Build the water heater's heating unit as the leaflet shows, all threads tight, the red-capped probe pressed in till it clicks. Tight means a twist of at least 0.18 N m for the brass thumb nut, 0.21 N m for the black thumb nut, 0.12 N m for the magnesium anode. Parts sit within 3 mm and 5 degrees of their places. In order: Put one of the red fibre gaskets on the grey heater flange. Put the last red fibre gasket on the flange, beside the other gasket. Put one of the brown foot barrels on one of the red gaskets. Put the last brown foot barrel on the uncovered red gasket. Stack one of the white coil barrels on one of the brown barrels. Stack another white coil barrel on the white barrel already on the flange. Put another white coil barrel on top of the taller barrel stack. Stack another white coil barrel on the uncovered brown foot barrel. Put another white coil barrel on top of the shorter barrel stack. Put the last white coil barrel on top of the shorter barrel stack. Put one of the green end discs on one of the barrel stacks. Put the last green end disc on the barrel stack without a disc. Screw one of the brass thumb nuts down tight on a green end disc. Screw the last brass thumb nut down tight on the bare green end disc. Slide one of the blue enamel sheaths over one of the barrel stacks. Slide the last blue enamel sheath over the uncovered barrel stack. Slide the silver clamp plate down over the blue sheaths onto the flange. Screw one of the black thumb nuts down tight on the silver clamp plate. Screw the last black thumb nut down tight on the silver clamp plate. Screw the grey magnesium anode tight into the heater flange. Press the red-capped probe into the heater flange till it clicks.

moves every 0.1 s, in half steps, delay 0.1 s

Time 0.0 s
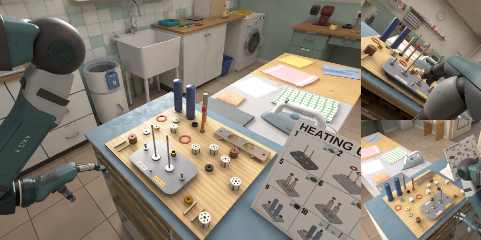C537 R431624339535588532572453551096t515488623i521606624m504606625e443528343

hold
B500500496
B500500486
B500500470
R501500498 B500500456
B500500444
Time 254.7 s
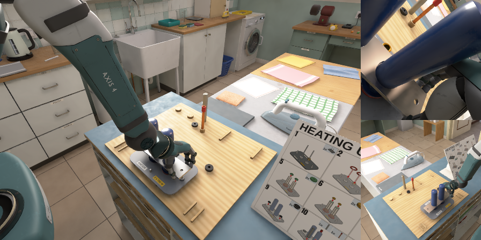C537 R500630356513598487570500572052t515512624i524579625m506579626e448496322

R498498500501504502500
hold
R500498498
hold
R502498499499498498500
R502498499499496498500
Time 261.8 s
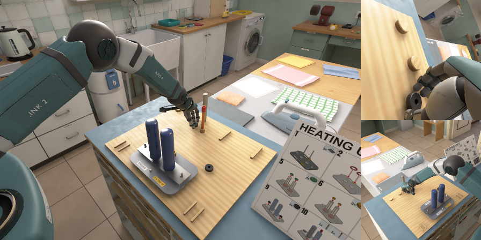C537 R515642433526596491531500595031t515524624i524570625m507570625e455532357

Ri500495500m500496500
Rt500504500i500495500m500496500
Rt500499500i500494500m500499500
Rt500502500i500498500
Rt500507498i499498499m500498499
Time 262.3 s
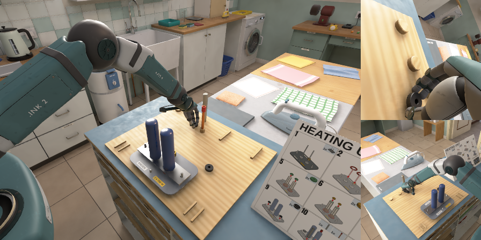C537 R514642433526596492531500595024t515526625i524565626m507566625e455532357

R500502498t501510498i499498499m500497499
Ri499496499m500496499
hold
Ri500495499
hold
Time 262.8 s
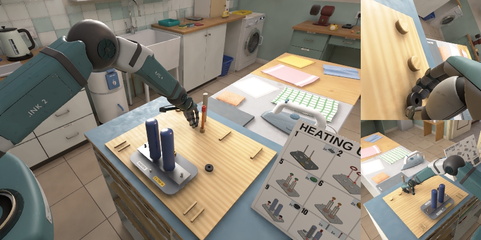C537 R514642433526596491531500595023t515528624i524565626m507566625e455532357

hold
R500494498
R497486497
R478476488500498500500t500507499i499496499
R457472475t500505499i499497499m499497499
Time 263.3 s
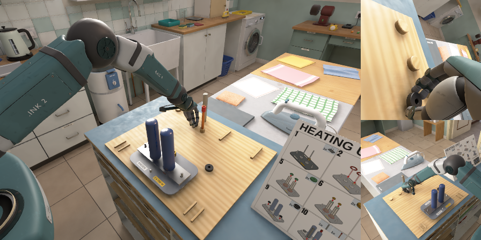C537 R514641433526596491531500595022t515528624i524564626m507566625e455531357

R434470461500496500500
R419472451500494500500t501506498
R413474445500492500500t501507498m500497499
R411476445500492500500t501508498i500496499
R411476445500492502500m500496499
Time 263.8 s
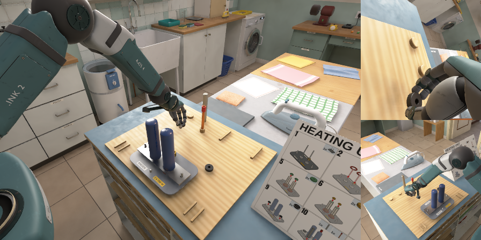C537 R497634422527596493526499596023t515528624i524565626m506566625e446515351

R411478443498492501500
R412480441498492501500
R414480439500492502500i499496499
R419484435500492500500
R433488430
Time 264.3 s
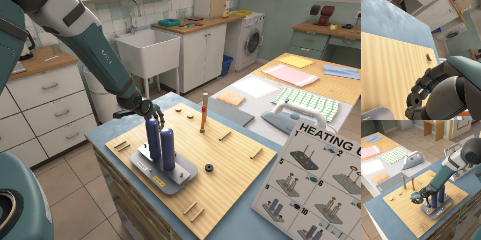C537 R474628407527596495519499598022t515528624i524564626m506566625e435501342

R466496438498500501500
R498504452498506501500
R509506473t500507499m500497499
Rt500506499i499497499m500498499
hold
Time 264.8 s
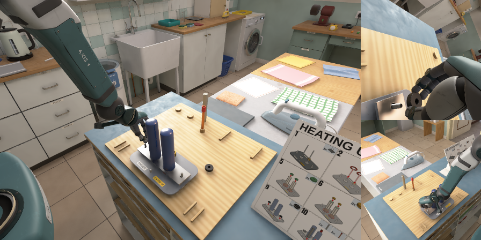C537 R466627393527596495519500598022t515528624i524564626m506566625e431495336

hold
hold
hold
R490504491
R481510485500498500500
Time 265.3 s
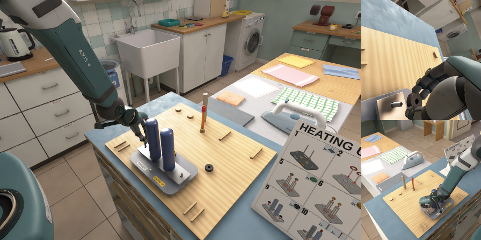C537 R467627393527596494520500598023t515528624i524564625m506566625e432495336

R484510488
R493508494
R498506500
R500506500
R500504500
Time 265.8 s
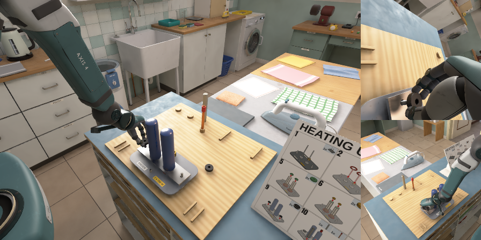C537 R464629391527596495519500598023t515528624i524564625m506566625e431496337

R500504500
R500504500
R500504500
R500504500
R500502500
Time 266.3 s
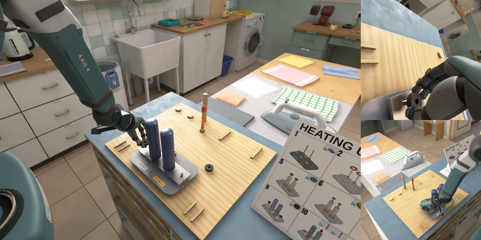C537 R464631391527596495519500598023t515528624i524564625m506566625e432496338

hold
hold
R500504500
R500508500
R500512500
R500510500
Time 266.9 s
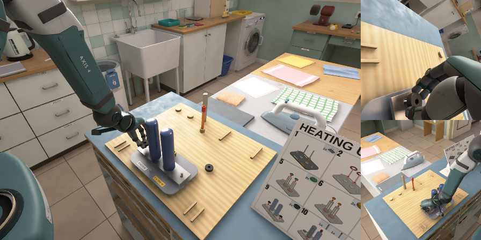C537 R464632391527596495519500598023t515528624i524564625m506566625e433497339

R500506500
hold
Rm500497499
Rt500507498i500496499
Rt500506498i500497499
Rt500502500i500499500m500499500
Rt500499500i500501500m500501500
Rt500497500i500504500m500504500
Rt500496500i500505500m500505500
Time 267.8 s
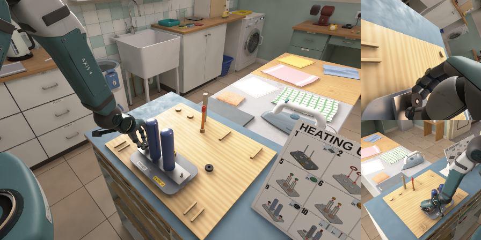C537 R464633391527596495519500598024t515527624i524565625m506566625e433498340

hold
Ri500503500m500501500
hold
R496500499
R477500492500494498500
R465500485499490496500
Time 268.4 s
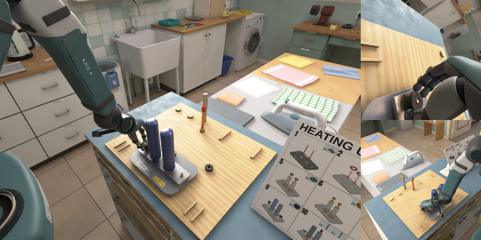C537 R464633391527596495519500598033t515523624i524571625m506571625e433498340

R511500480499502498500
R564500485500516500500
R564502508500512500500
R525502531500500500500
R468500535500488500500i499498500
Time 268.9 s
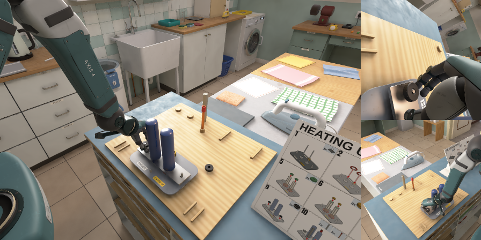C537 R469633389528596494521500598034t515523624i524572626m506571625e435499339

R433498520500482498500
R439498489t503502500
R471500466500498500500t504506500
R530502464500512502500t502502500
R575500480500520500500t500501500
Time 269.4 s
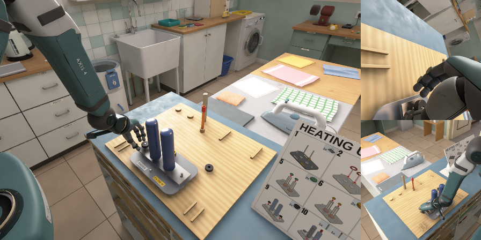C537 R459633390529596496513500599033t515522625i523571626m506570625e431498340

R566502508
R527502532500500500500
R471500534500488500500
R433498520500482500500
R437498488
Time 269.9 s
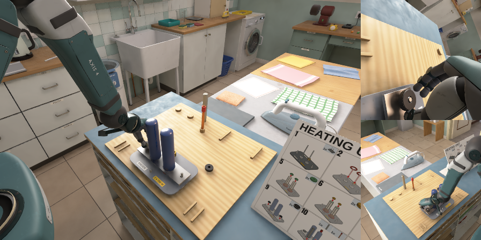C537 R467634393529596495517500598035t512521625i523571626m506571625e434499341

R471498466500498500500t505506499
R532502463500512500500t502502500
R578500478500520500500
R566502508
R525502533500500500500
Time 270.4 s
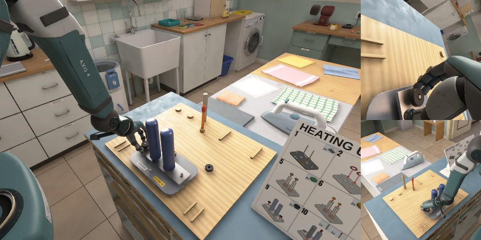C537 R466633388529596495519500598036t516523625i524575626m506573625e434498339

R468500535500488500500
R433498520500484500500
R439498487500488500500
R471498466500498500500t504506499
R530502464500512500500t501502499
